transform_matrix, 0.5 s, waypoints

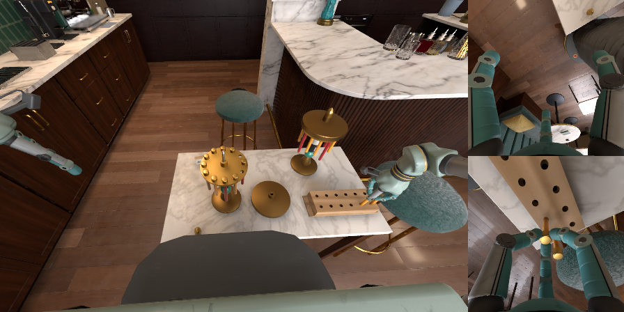R 393 -572 128, 0 0 -100, 48 -88 0, 14, tips 0 -15 146, 13 7 147, -13 8 146. L 333 399 461, 0 0 -100, 0 -100 0, 142, tips 0 82 147, 71 -41 147, -71 -41 147. Base. Camera 101 -4 757, 64 -4 -76, -6 -100 0
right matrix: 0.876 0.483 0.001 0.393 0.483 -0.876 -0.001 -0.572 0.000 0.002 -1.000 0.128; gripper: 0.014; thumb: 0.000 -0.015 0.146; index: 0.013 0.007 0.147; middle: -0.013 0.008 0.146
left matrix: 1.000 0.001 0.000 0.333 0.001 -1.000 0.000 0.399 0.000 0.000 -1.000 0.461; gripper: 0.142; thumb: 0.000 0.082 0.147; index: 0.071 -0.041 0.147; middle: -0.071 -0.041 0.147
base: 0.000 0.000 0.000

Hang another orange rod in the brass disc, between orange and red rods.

right matrix: 0.876 0.483 0.000 0.394 0.483 -0.876 -0.001 -0.572 0.000 0.001 -1.000 0.156; gripper: 0.000; thumb: 0.000 -0.003 0.140; index: -0.004 -0.002 0.137; middle: 0.002 -0.001 0.137
left matrix: 1.000 0.000 -0.001 0.334 0.000 -1.000 -0.001 0.399 -0.001 0.001 -1.000 0.461
